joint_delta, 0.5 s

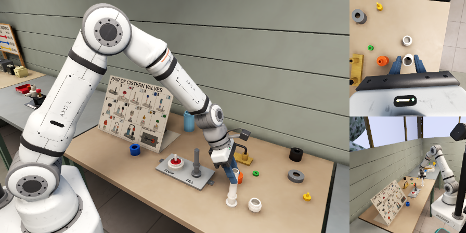R joints 15 30 113 -43 24 -101, 585 -201 129, 24 -35 -91, -83 -56 0, 35. Torso joints 541. Base. Camera 109 -597 679, 47 74 -48, 84 -55 -3

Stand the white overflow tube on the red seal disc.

R500491499514507484486
